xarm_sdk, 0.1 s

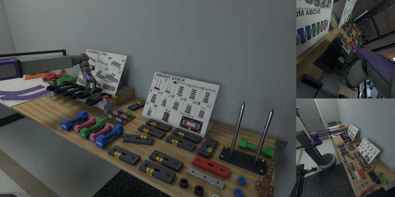R 732 -238 122, -29 6 -96, -20 -98 0, 29, tips 14 24 122, 24 67 123, 6 69 123, -8 29 64, -17 31 56. Base. Camera -178 -1142 630, 81 41 -41, 46 -89 2
arm.set_servo_cartesian([731.6, -237.9, 121.7, 179.8, 17.2, -11.7])
arm.set_gripper_position(263)
arm.move_thumb(14.4, 24.3, 121.8)
arm.move_index(23.6, 67.1, 122.9)
arm.move_middle(6.1, 69.0, 123.0)
arm.move_ring(-7.8, 28.7, 63.7)
arm.move_little(-17.1, 31.3, 56.1)
base.move(0.0, 0.0, 0.0)

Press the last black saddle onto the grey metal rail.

arm.set_servo_cartesian([732.0, -237.6, 122.3, 179.8, 17.1, -11.7])
arm.set_gripper_position(129)
arm.move_thumb(16.1, 48.3, 113.8)
arm.move_index(22.4, 53.3, 119.2)
arm.move_middle(6.0, 56.1, 117.9)
arm.move_ring(-8.0, 28.5, 63.2)
arm.move_little(-16.6, 31.1, 57.4)
